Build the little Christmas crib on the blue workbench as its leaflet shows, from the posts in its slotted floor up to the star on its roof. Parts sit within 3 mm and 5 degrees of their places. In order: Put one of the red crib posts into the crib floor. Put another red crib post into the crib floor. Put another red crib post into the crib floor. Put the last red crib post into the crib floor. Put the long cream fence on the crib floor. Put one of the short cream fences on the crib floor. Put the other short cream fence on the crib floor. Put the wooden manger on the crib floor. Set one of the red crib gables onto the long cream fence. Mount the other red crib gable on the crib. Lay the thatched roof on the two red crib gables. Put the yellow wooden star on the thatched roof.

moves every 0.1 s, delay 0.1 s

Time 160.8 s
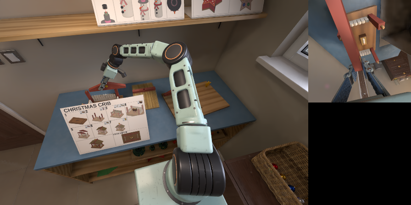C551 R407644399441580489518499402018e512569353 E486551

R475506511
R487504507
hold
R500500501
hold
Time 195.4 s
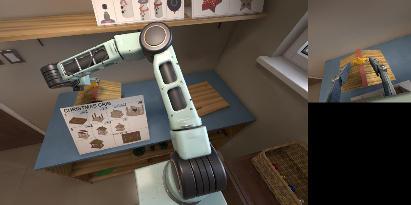C551 R410616378489570570599499517069e502544340 E486551

R506479476e503486491
R504484481
R503490488
R501495495
hold
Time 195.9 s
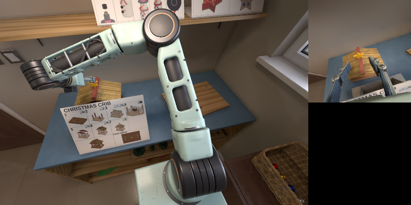C551 R412607368489570570599499517069e504538336 E486551

hold
hold
R500500499
hold
R500500500
hold
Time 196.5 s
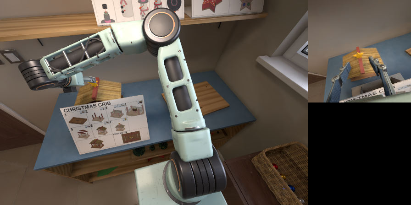C551 R412607367489570570599499517069e504538336 E486551

hold
hold
hold
hold
hold
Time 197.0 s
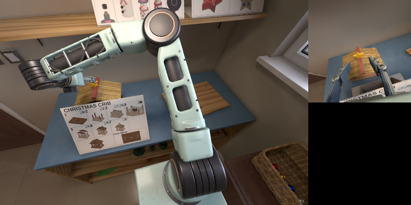C551 R412607368489570570599499517069e504538336 E486551

hold
hold
hold
hold
hold
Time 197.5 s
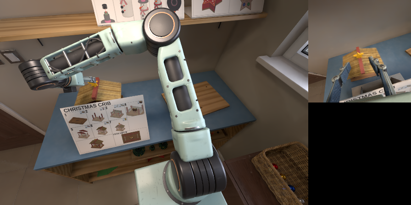C551 R412607368489570570599499517069e504538336 E486551

done
